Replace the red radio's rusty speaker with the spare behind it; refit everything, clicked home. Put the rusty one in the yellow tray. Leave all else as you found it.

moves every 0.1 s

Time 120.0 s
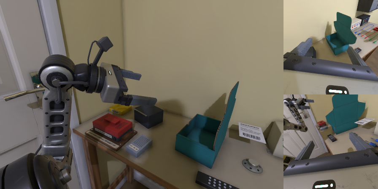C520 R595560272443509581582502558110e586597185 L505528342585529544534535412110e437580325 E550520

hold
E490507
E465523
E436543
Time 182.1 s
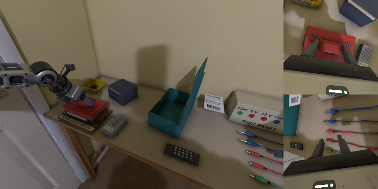C536 R604591301482580557595528491042e617569201 L437594365520587545591500459071e385524286 E526536

L500497500500500500517
hold
hold
hold
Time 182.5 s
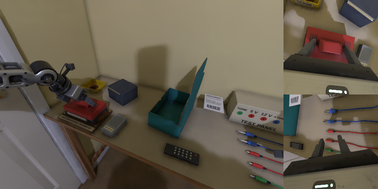C536 R604592301482580557596528491042e617569201 L437593366520587545591500459088e385524286 E526536

L500499500
L500489499
L499478498
L497467493
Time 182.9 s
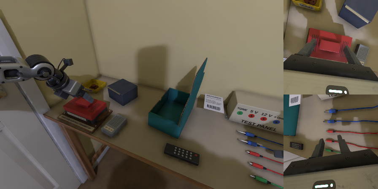C536 R604592301482580557596528491042e617569201 L436586365520587545591500459088e384522284 E526536

L494461486
L490460478
L488464473e497474466
L488469471e498479464
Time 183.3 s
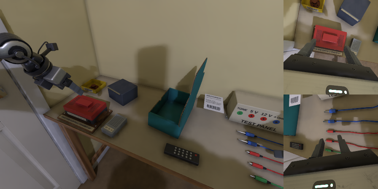C536 R604592301482580557595528491042e617569201 L432570355520587545591500459088e383511273 E526536

L488473473
L491480480
L494487488
L497495494
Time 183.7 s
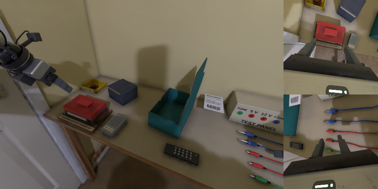C536 R604592301482580557595528491042e617569201 L429562348520587545591500459088e383505261 E526536

hold
L500500500
hold
hold
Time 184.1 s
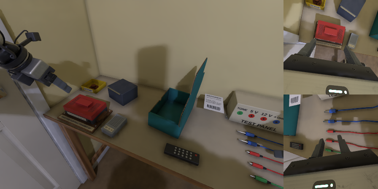C536 R604592301482580557595528491042e617569201 L429562347520587545591500459088e383505260 E526536

hold
hold
hold
hold
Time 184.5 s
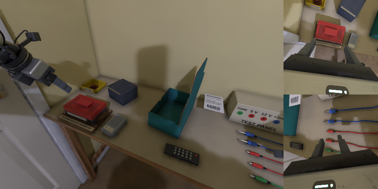C536 R604592301482580557595528491042e617569201 L429562347520587545591500459088e383505260 E526536

done
